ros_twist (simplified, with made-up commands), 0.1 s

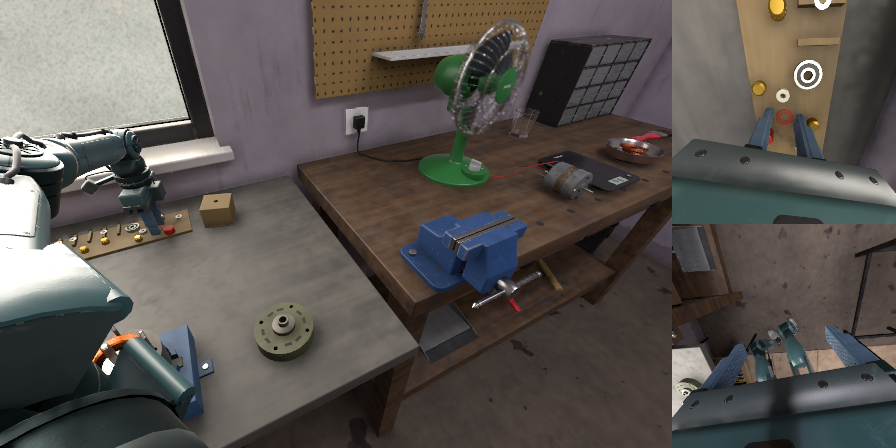R 351 -261 233, 1 0 -100, -37 -93 0, 110. L 342 740 20, 0 0 -100, 69 72 0, 30. Base. Camera 101 48 475, 66 44 -61, 55 -83 0

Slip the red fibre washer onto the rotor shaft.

right_twist: {linear: {x: 0.000, y: 0.000, z: 0.000}, angular: {x: 0.00, y: 0.00, z: 0.00}}
right_gripper: {position: 0.110}
left_twist: {linear: {x: 0.000, y: 0.000, z: 0.000}, angular: {x: 0.00, y: 0.00, z: 0.00}}
left_gripper: {position: 0.019}
cmd_vel: {linear: {x: 0.000, y: 0.000}, angular: {z: 0.00}}
